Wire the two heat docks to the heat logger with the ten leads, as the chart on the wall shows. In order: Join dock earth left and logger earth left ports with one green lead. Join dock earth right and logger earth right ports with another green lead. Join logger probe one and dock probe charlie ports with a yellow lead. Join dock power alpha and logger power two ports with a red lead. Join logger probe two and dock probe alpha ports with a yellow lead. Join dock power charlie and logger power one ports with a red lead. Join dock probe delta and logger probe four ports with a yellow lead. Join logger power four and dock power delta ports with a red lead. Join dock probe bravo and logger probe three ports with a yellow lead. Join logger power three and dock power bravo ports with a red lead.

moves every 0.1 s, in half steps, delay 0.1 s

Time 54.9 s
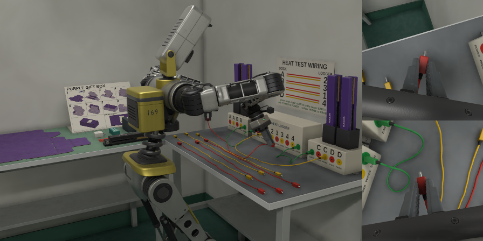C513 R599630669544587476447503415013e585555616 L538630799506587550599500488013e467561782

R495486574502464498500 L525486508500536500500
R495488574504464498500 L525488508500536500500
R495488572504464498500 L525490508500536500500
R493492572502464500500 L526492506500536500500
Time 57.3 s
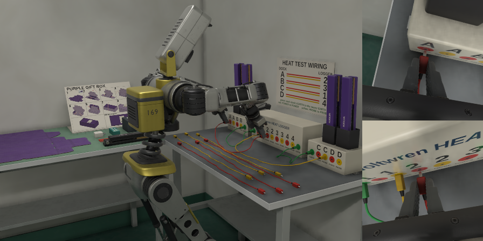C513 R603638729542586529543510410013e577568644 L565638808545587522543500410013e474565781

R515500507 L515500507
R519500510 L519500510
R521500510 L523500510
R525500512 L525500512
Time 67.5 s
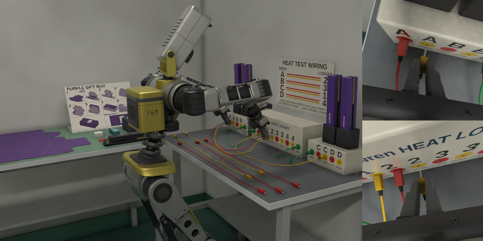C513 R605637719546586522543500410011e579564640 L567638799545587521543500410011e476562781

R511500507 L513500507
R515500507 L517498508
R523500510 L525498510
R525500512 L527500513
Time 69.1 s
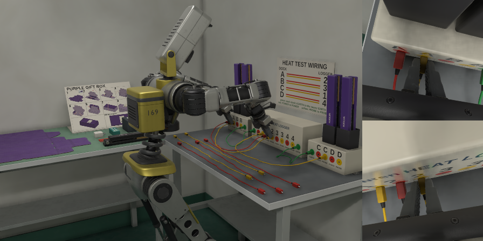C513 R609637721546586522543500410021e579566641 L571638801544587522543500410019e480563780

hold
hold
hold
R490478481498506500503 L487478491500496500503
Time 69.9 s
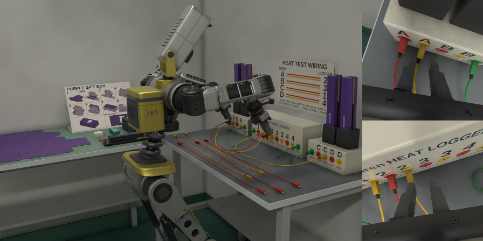C513 R606629711548586516533500405024e581559635 L565630796542587527553500415024e475559781

R501486404500536500500 L471484461500464500500
R503494404500536500500 L475490464500464500500
R503498404500536500500e507480448 L475496464500464500500
R503500404498536500500e505482450 L475498464500464500500
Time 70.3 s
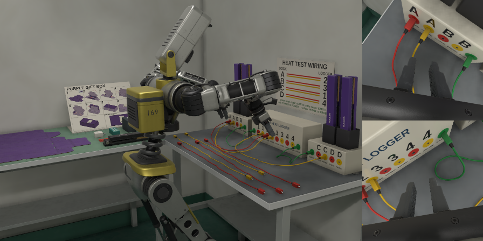C513 R606626690550586504506501400024e584554622 L559627788533587537574500433024e473557781

R501500406498536502500e505492446 L475498464500464500500
R501502406500536502500 L475502462498464500500
R501504406500536500500 L475504462498464500500
R501506406498536500500 L473506461500464500500e531492493
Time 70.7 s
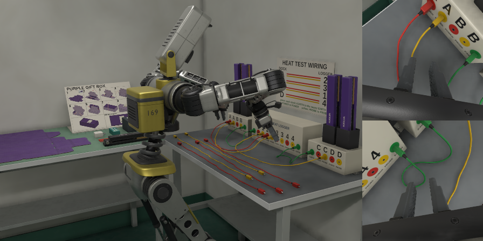C513 R606626669549587490479501402024e585552610 L554627779522587544589500455024e477556780

R501506404498536500500 L471506463500464500500e531488491
R501508404500536500500 L473506463500464500500e529496493
R499508403500536500500 L471508461500464502500e531502493
R499510405500536502500 L471510461500464500500
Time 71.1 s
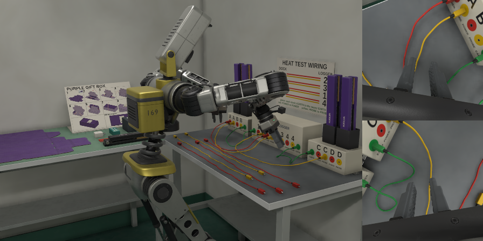C513 R606628648545587477453501412024e584552596 L548628771510587549598500481024e483555778

R497512405500536502500 L471510461500464500500
R497512403498536500500 L471514461498464500500
R497514405498536500500 L471514461500464500500
R497516405500536500500 L469518461500464500500
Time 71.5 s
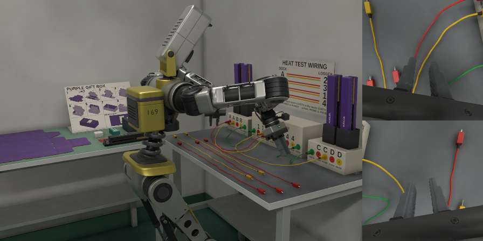C513 R606630627536587466431500428024e581554581 L541630763496587549600500508024e490556777

R497520405500534500500e468530429 L471520461500464500500
R498522409498532500500 L471522463500466500500
R498522417498530500500 L475522466500468500500
R498518434500524500500 L479520472500474500500
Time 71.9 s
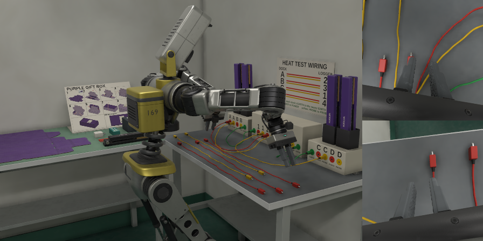C513 R605635607526587458415500447024e575560567 L535635754483587547594500534024e495559775

R499516450500518500500 L484516480498482500500
R498510474500510500500 L493510489498490500500
hold
R500500500 L500500500
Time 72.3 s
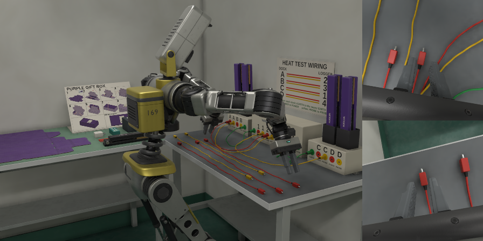C513 R605638598521587455409500458024e570562560 L532638751478587544589500545024e498562774

hold
R502502500 L500502502
R504510496 L497510506500502500500
R505520490e497518494 L495522512
R505528486 L493530511500502500500e498506502
R505534486 L495532512502502500500
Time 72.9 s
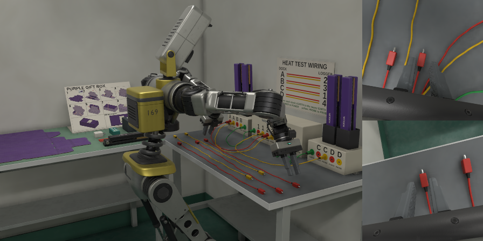C513 R605640597521587455410500457024e570564560 L532640752478587544590500544024e497563774

R505532492 L497530508
R502528496 L497528506
R500520498 L498520502
R500514500 L500514500
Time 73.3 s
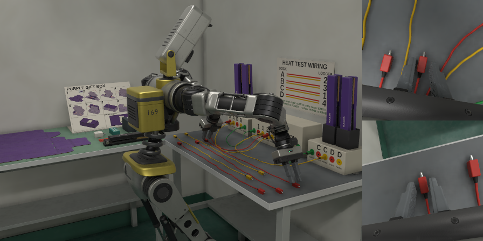C513 R606647595521587455410500457024e570567560 L531647754478587545590500543024e498566774

R500508500 L500508500
hold
hold
R500500500500500500476 L500500500500502500476
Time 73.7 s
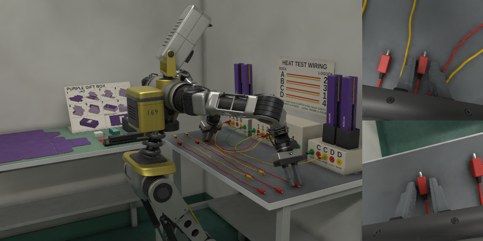C513 R606649595521587455410500457024e571567561 L531649754478587545590500543024e498566774

hold
hold
hold
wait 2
R507476513500490500500 L512476497500508500500
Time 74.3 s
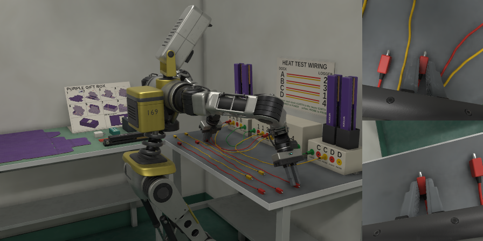C513 R606649595521587455410500457013e571567561 L531649754479587545591500542013e498566774

R514452523500480500500 L526452496500518500500
R521446532500474500500 L539446494500528500500
R525454538500468500500 L545454492500534500500
R524460542498464500500 L549462492500536500500
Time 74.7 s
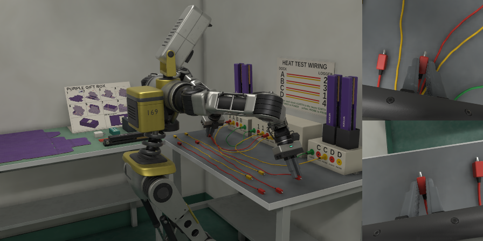C513 R609641599527587458416500446013e570565560 L536641753485587548595500531013e499562773

R524466542500464500500 L549466492500536500500
R524472542500464500500 L549472492500536500500
R526476543500464500500 L549476492500536500500
R524478542500464500500 L547478492500536500500
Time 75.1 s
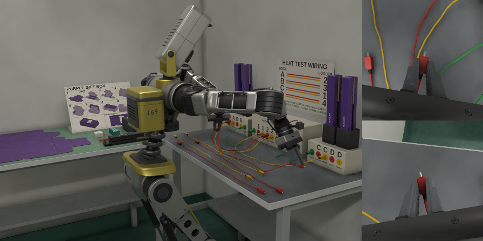C513 R615633610538587468436500423013e572561563 L548633751500587550600500500013e502557771

R522480542502464500500 L547480490500536500500
R522482540502464500500 L547482490500534500500
R522486540500464500500 L547486490500536500500
R520488540500464498500e505488511 L545488490500536500500
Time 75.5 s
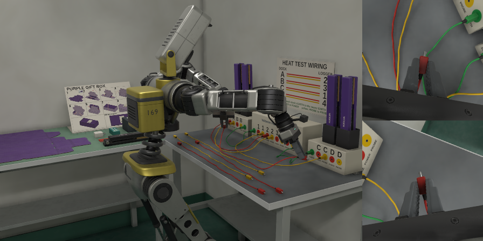C513 R619629618545587478456500410013e573560564 L557629749511587549597500477013e503555770

R520490542500464498500 L543490490500536498500
R520492540500464500500 L543492490500536498500
R518496540500464502500 L543494488500536500500
R516498540502464500500 L543498488500534500500e507494495
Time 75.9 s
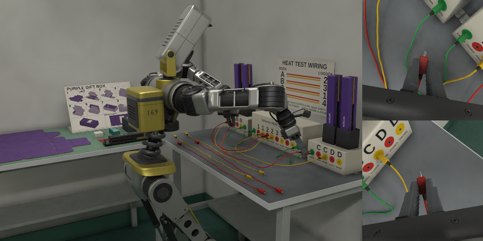C513 R625626628550587492486500401013e574558567 L568627747526586543586500448013e504553769

R516502540502466500500 L541500488500534500500e507494495
R516506540500466500500 L539504488500536500500
R516508540500464500500 L541510488500536500500
R519514538500464500500 L541516490500536500500
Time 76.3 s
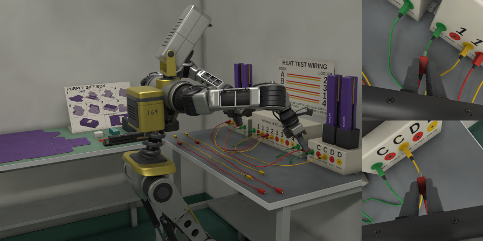C513 R628627635550587504509500400013e575558569 L576626744535586536571500430013e505553768

R523520536500464500500 L543520492500536500500
R529532537500468500500 L546532498500532500500
R535540535500472500500 L548542504500526500500
R536538527500482500500 L545538512498518498500
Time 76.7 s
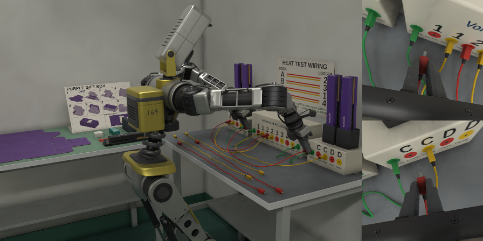C513 R633631644547587517535500406013e578560573 L585631743543587526550501414013e508556767

R532528519502492498500 L537528515498508498500
R521514510 L521516508
R508504503500500500500
R500500500
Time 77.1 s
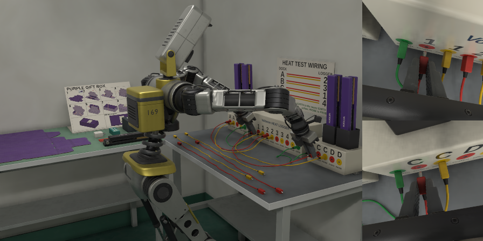C513 R640638648545586522543500410013e581563578 L593638745545586521543500410013e511561766

hold
L500498502
R504500500 L504498502
R508500503 L508498505
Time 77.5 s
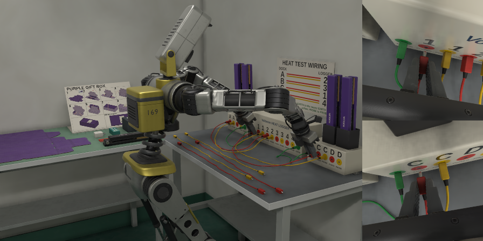C513 R640638648545587521543500410013e581563579 L593638745546586522543500410013e511561766

R510500505 L512500505
R511500507 L514500505
R513500509 L515500507
R519500508 L519498510502500500500
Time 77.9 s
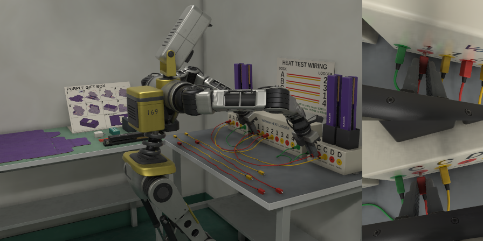C513 R641638649545587521543500410013e582563581 L595638746545587521543500410013e512562765

R523500510 L521498512
R525500512 L525500512
R521500510 L521500512
hold
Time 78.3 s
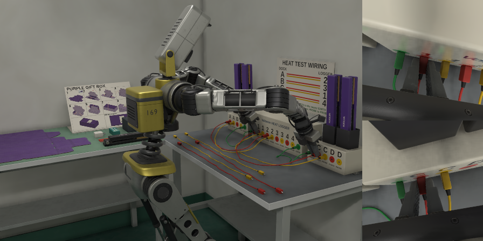C513 R643638650544587520543500410013e583564583 L597638747544587521543501410013e513562763

hold
R508500503 L508500505
R498500498e497490492 L498500500
R496500498e497494492 L496500500
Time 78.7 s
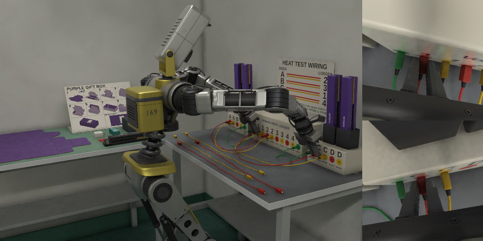C513 R643638650544587521543500410013e583564583 L597638747544587521543501410013e513562764

Re498500496 L496498500
hold
hold
R498500500500500500510 L498498500500500500510
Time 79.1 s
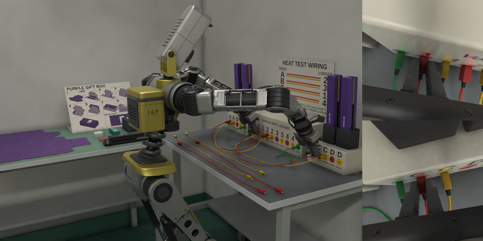C513 R643638650545587521543500410013e582563582 L597638747545586522543500410013e513562764

R500500500 L500498502
hold
L500500500
hold
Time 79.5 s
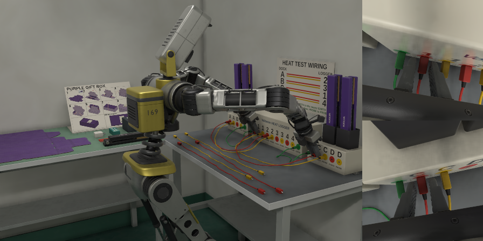C513 R643638650545587521543500410023e582563582 L597638747545586522543500410023e512562764

hold
R482478494500504500500 L480478500500496500500
R467456487500512500500 L460458500500490500500
R453452484500522500500 L441454511500478500500
R449464485500530502500 L430464524500468500500e460468522
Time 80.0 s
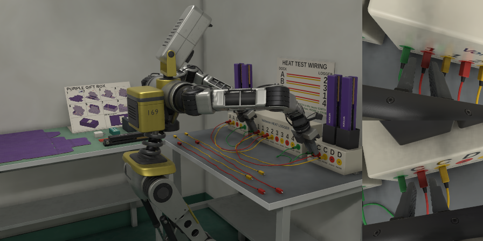C513 R640633649546586520539500408023e581561579 L593633747545586523546500411023e509559766

R451476487500534502500 L429476532500464500500
R453484488500536500500 L431484532500464502500
R455490488500536500500 L433492532500464502500
R455494490500536500500 L435496534500464500500
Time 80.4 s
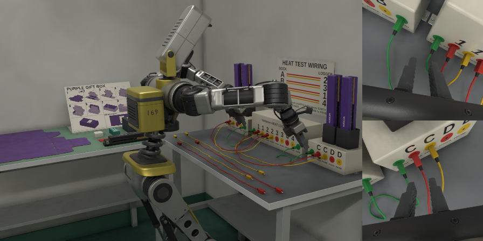C513 R629627646549587508516500401023e579558576 L577627753537586534567500426023e501554771

R455498490498536500500e506490519 L435498534500464500500
R455502490498536500500e506490517 L435500532500466502500
R455502490500536500500e506494517 L435502532500466502500
R455502490500536500500 L435502532500464500500
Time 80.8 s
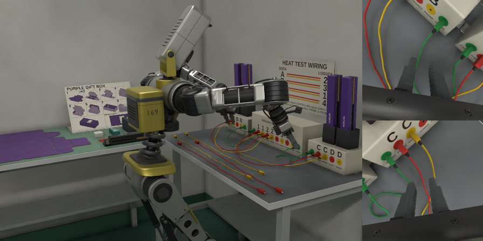C513 R619627643550586494488500401023e580556579 L563626760527587542584500446023e492553775

R453504488500536500500 L433504532500464500500
R453506488500534502500 L433506532500464500500
R453508488500534502500 L433506532500464500500
R453508488500536500500 L431508532500464502500
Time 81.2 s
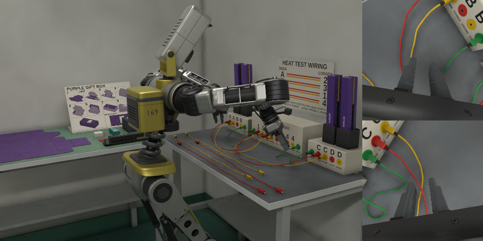C513 R608627641546587481463500407023e582556583 L548627767515587548596500471023e484555778

R451510487500536500500 L431510532500466502500e459506508
R451510487500536500500 L431512532500466500500e455506508
R451512487500536500500 L431512530500464500500
R451514487500536500500 L431514530500464500500e447524507
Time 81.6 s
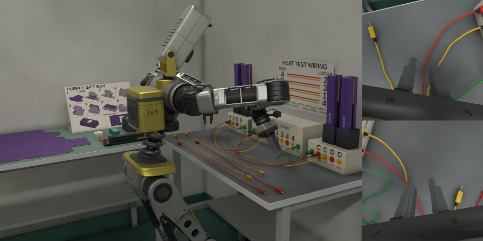C513 R598629638540587470439500421023e583558587 L533629774502587550600500497023e474556781

R451518487500536500500 L429518530500464502500e443530507
R451520487500534500500 L429520530500466502500
R453522488500532500500 L435520530500468500500
R457522488500530502500 L441522527500470500500
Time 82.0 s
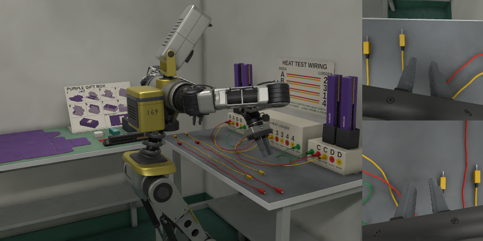C513 R586634635529587459418500442023e585562591 L516634781486587548596500527023e459563782

R467520493500524500500 L452520520500476500500
R474516494500518500500 L464516515500482500500
R486510495500510500500 L481510508500490500500
R496502498500504500500
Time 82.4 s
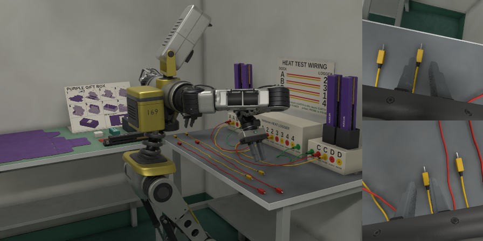C513 R579637633522587455410500455023e585565592 L507637785479587545591500541023e454565781

R500500500 L500500500
hold
R502502500 L500502500
R503512494 L497510506502498500500
R505522488500502502500 L495520512e498512502
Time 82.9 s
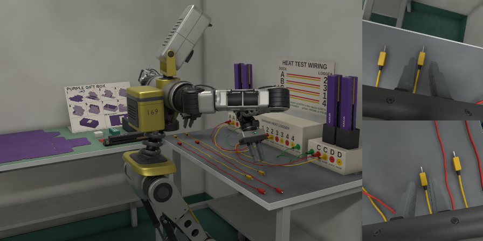C513 R579638633522587455410500457023e585565593 L506638786479587545591500543023e453565781

R507530489 L493528511500498500500
R505532488 L493532511
R503530492e500506502 L497532508
R502528496e501504508 L500528504
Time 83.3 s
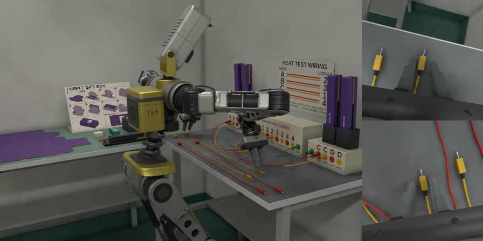C513 R580644630520587454409499458023e585568591 L505643788478587545590500544023e453567781

R502520498e500508504 L500522502500498500500
R500514498 L500514502
R500508500 L500508500
hold
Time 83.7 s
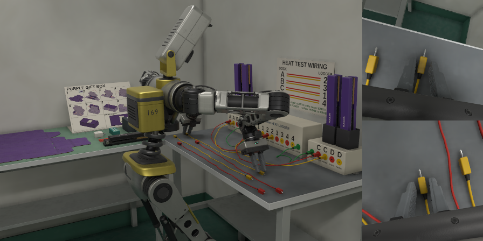C513 R580649630520587455409499458023e585570592 L505648789477587545589500545023e455568781

R500500500
R500500498500502500477 L500498500500500500477
hold
R500500500
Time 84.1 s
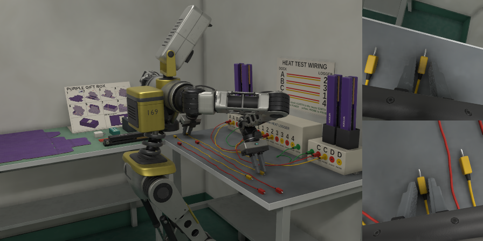C513 R580649630520587455409499458011e585570592 L505649789477587545589500545021e455568781

hold
hold
hold
R510480499500492500500 L518480484500508498500
R522462498500484500500 L537462467502516498500
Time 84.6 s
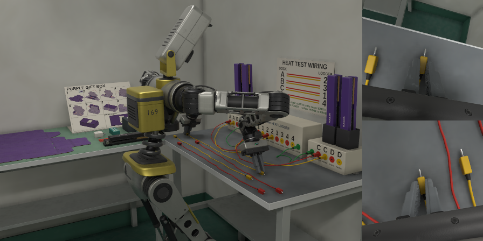C513 R581647630521587455410499457011e585569591 L506647788479587545590500543011e456568781

R532456497500478500500 L555456451502522496500
R541458496500474500500 L568458440500526496500
R545462494500472500500 L573464432500528496500
R545468494500472500500 L575468431501528494500
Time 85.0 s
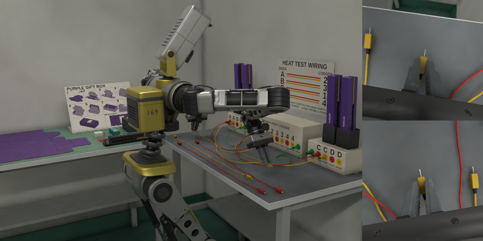C513 R588639629528587459418499443011e584564587 L518639777489587549596497528011e463566782

R545474494500470500500 L577474431501530494500e579482491
R547476494500470498500 L577476429501530494500
R547478494500470498500 L577478427501530494500
R545480492500468500500 L577480427501532494500
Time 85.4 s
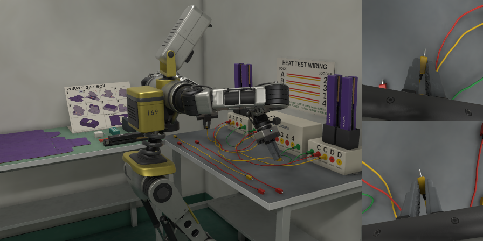C513 R598633628537587466433500426011e581560580 L534633761504586551600493506011e480562780

R545482492500468500500 L577484427499532494500
R545484492500470500500 L577484427499530494500
R545486494500470500500 L577486427499530494500e572488462
R545488492500468500500 L577488425499532494500
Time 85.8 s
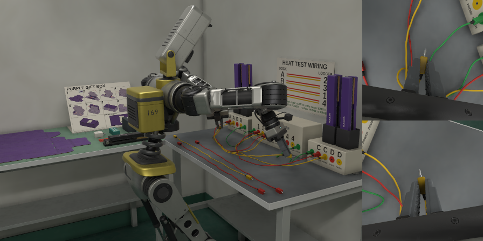C513 R608629626544587476452500412011e577558572 L551629745519586548598489482011e497561774

R545488492500468500500 L577488423499532494500
R543490492500470500500 L575490423497532494500
R543492490500470498500 L575492423497532494500
R543494490500468498500e480498472 L575494423497530494500
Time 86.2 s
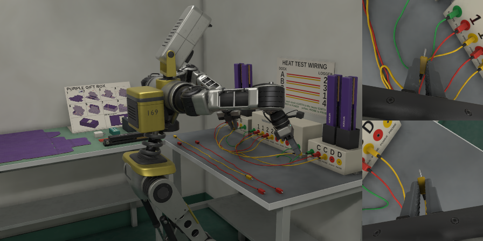C513 R618627624548587487474500403011e574558566 L568627728533585540590484460011e511559765

R543496490500468500500 L576496421497530494500
R541498490500470500500 L574498420497532494500
R539500490500470500500 L574500420497532494500
R541502490500468500500 L574502420496532496500
